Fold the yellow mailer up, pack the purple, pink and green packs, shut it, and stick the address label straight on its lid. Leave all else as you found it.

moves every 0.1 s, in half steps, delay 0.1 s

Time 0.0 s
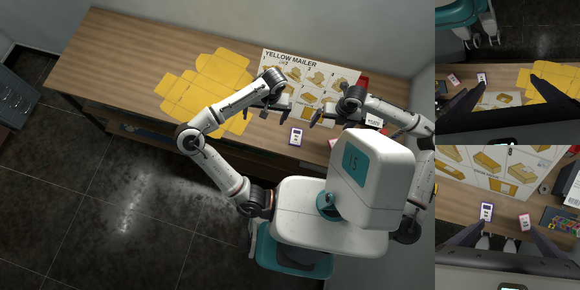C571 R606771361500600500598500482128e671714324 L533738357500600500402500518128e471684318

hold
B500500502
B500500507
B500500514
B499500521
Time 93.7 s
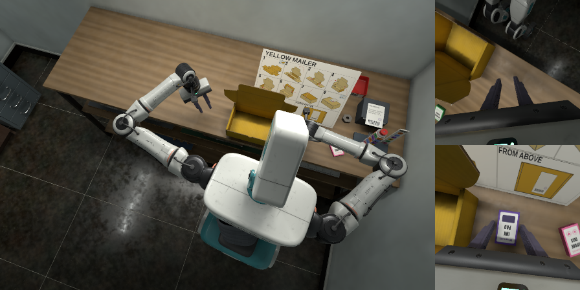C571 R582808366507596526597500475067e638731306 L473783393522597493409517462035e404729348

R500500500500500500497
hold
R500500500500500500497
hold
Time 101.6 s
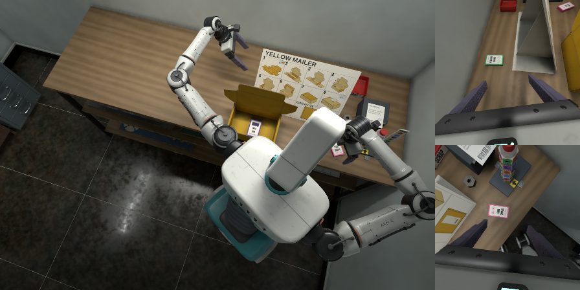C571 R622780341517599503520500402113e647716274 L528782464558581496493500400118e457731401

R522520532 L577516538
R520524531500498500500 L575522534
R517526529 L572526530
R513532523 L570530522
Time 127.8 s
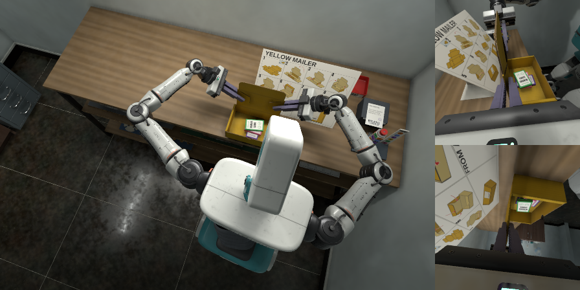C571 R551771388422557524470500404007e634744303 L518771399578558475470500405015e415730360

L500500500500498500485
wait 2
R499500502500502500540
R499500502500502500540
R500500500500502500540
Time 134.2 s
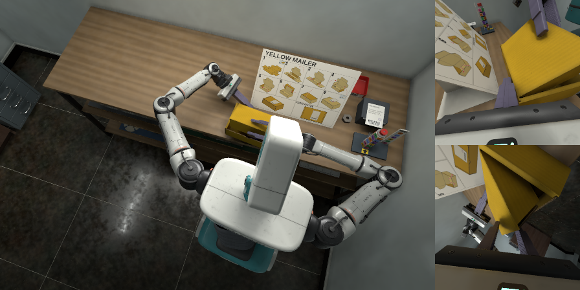C571 R525777367429552548474544414046e639741298 L529797400570557457448501415000e435741372

hold
hold
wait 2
R500500500500500500500 L500500500500500500500
hold
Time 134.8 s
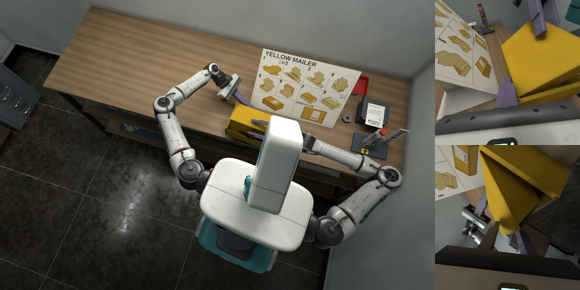C571 R525777367429552547474543414046e639741298 L529797400570557457448501415000e435741372

hold
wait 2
R503504504 L499502497499502502500
R505504507503502499500 L498502495
hold
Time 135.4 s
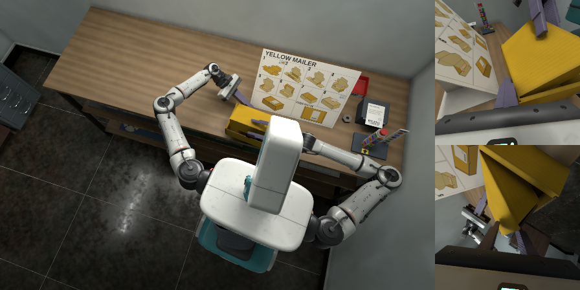C571 R525777367429551547474543414046e639742298 L529797400570558457447500415000e435741372

R504504506 L500504496
hold
hold
R500516504505512496500
R498524504510522494500
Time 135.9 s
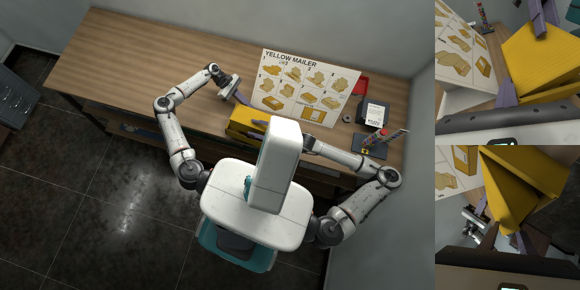C571 R525778367431552550472545415046e638744298 L529797400570558457448501415000e435741372

R496522503512518495500
R497518501508508497503
R498514499496502503500
R498512499486502506500
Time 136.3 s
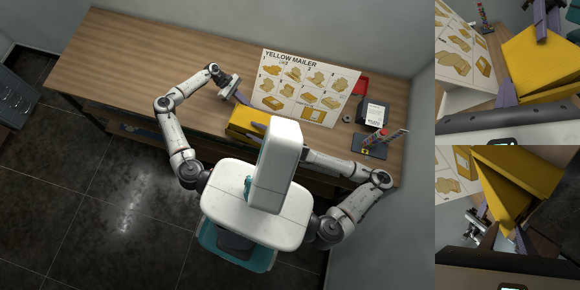C571 R524782366436550558466548420049e637752297 L529797400570558457448500415000e435741372

R498510499482502509500
R497510496479500510509e501478507
R495514493472500510500e499476511
R493514487466500514504e501480507 L500502496500502500500
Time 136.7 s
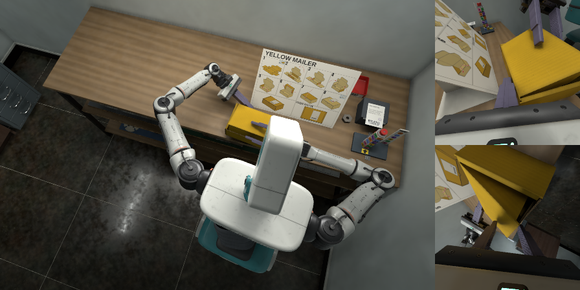C571 R524784365432554550462533413060e637748298 L529797400570557457447500415000e435741372

R493516487463500515500
R497516492463500515500
R497514496463500515500
R500514500465500516500
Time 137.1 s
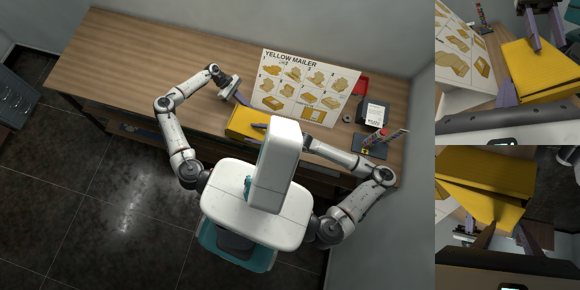C571 R523787363426558535460504408064e636746300 L529797399569557457447500415000e435741372

R500514500474500511500
R500512500486500506500
hold
R499512497
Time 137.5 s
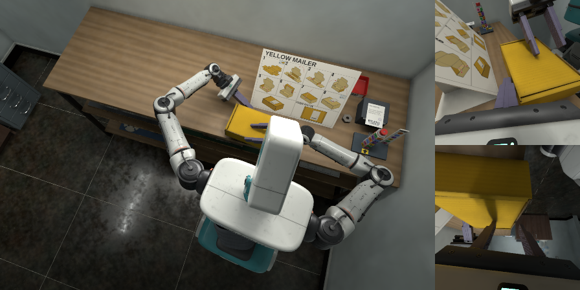C571 R523788364422556528460491409064e636748300 L529797399569558457447500415000e436741372

hold
hold
R512470490493498487500 L501460507
R523432481490498477500 L502418514503498499500
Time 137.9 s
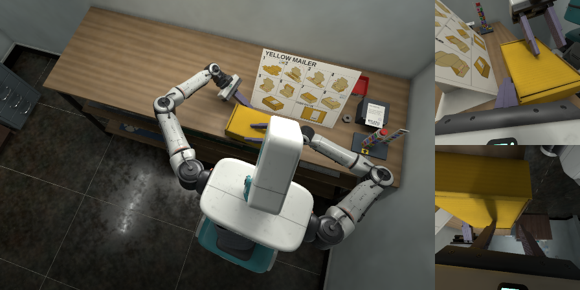C571 R524786363424560526461490409064e636746300 L529794400569557456447500415000e435740372

R534416464493498474500 L511400513516492495500
R551434445493498474460 L524408506527486491540
R564446436493498474460e524428467 L544416498530484491540
R566454433491498473460e524434463 L559426494530484491540
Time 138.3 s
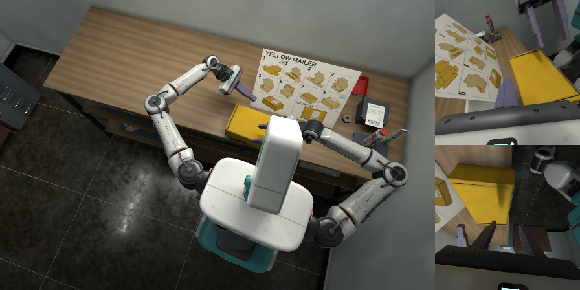C571 R534771352437574522460494409064e640728297 L534774401575560473455517412010e428732369

R567460431491498473500e521442459 L571436489531484489540
R567462431493498474460e518448455 L576442487531484489500e500468500
R569460432493498474474 L580444485531484489500
R569460432491498473500 L582446486532484490500
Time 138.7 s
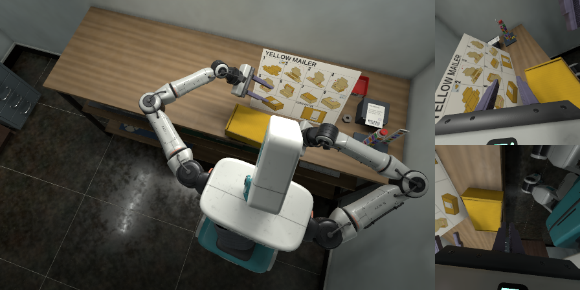C571 R549762338452586518460497409000e645717288 L550761398582558496467540415050e428725369

R567460431491498473500 L582446486532484490500
R567462431493498474500 L580444485531484489500
R566462433492498476500 L575448485528484490500
R562464437492498476500 L573450486528484490500
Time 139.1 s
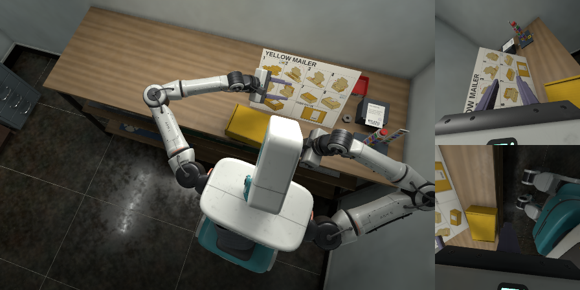C571 R563753323469594513460500408000e647710278 L568749395585550518481561424050e436713371

R541476460495498484500 L574450487530484491500
R517492484 L578446488531482489500
L582444490531482489500
R499502502498500499500 L580444489531484489500
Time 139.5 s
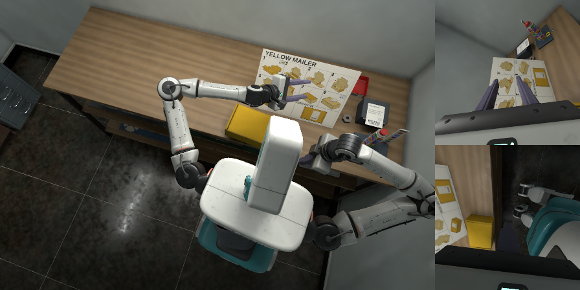C571 R569750317476597511461500408000e647708275 L585738392584537538494578438050e453710375

Re497492501 L552460491522488491500
L520482497
hold
R500500500
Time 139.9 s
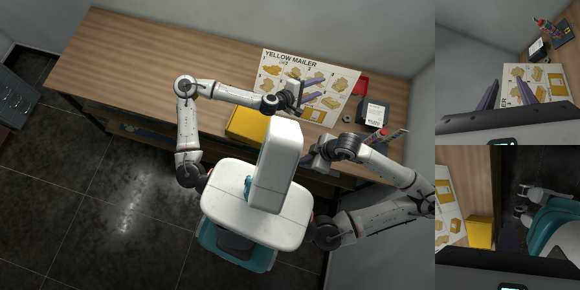C571 R569750318476597510461500408000e647706275 L592733390583530546500584445050e462711376

hold
hold
B500500497
B500500486
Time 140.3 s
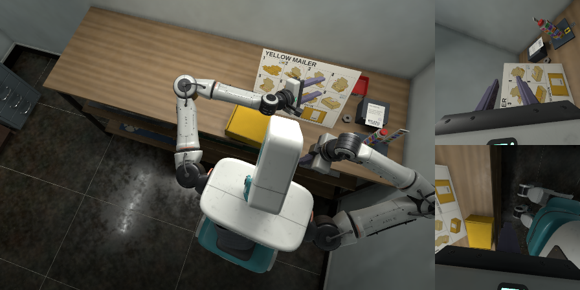C571 R569750317476597510461500408000e647707274 L592733390584530546500584446050e462711376

B500500469
R503500499 B500500453
L503500499 B500500442
L503500499 B500500437
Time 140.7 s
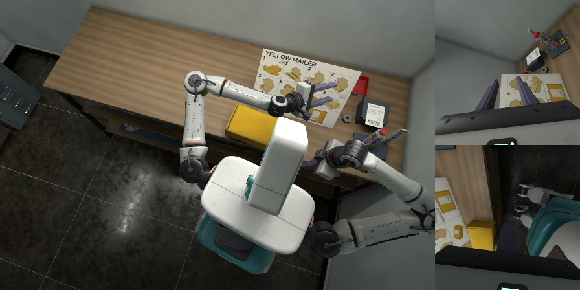C571 R575750310478597513449500414000e647707258 L607733380589530535493584446050e477711382

L501500498 B500500439
B500500446
B500500459
B500500477
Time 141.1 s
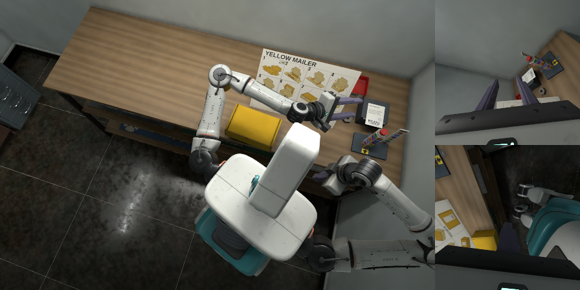C571 R582750300480597517436500423000e644707236 L625733363593530520484584448050e497711387

L496500503
hold
hold
R500500500
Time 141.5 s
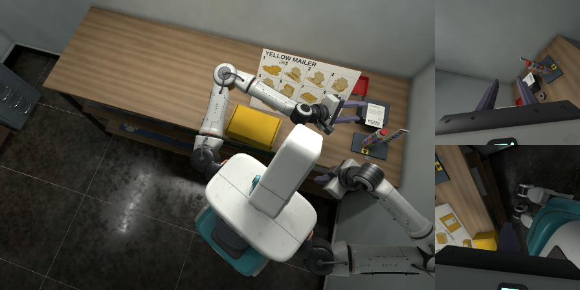C571 R582750299481597517435500424000e644707235 L626733362593530519483584448050e498711388

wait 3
R500506500e500506500 L500506500e500506500
R500520500e500520500 L500518500e500518500
R500534500e500534500 L500534500e500534500
R500544500e500542500 L500546500e500544500
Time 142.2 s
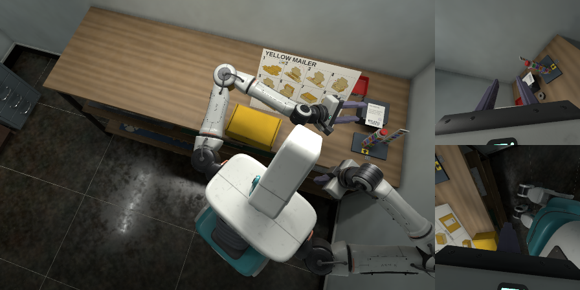C571 R582753299481597517435500424000e644711235 L626736362593530519483584448050e498715388

R500552500e501548498 L500554500e501552503
R500552500e501548498 L500552500e502550501
R500548500e500546500 L500546500e500546500
R500544500e500546500 L500544500e500544500
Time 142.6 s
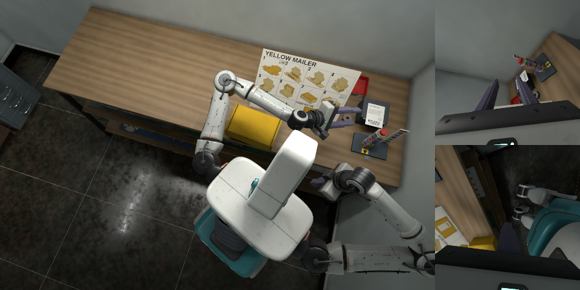C571 R582764299481597517435500424000e644721235 L626747362593530519483584448050e498726388

R500542500e500544500 L500542500e500542500
R500542500e500542500 L500542500e500542500
R500542500e500542500 L500540500e500542500
R500542500e500542500 L500540500e500542500
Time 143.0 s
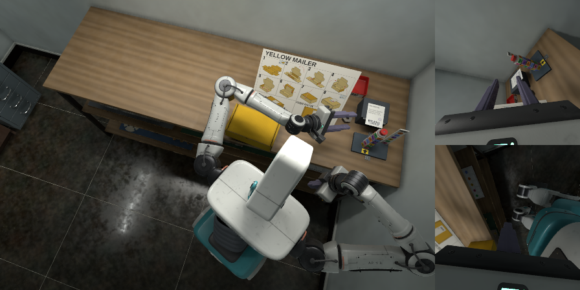C571 R582774299481597517435500424000e644730235 L626757362594530519483584448050e498735388

R500540500e500542500 L500540500e500542500
R500534500e499540502 L500536500e500538500
R500524500e497532501 L500526500e499528497
hold
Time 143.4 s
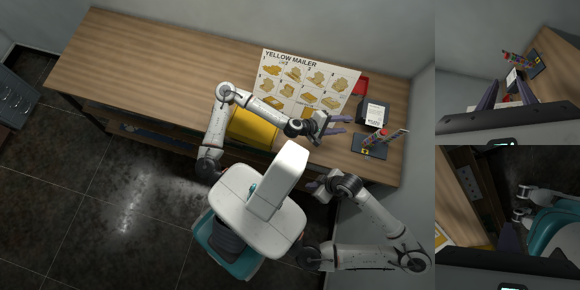C571 R582782299480597517435500424000e644739235 L626765362593530519483584448050e498743388

hold
hold
hold
hold
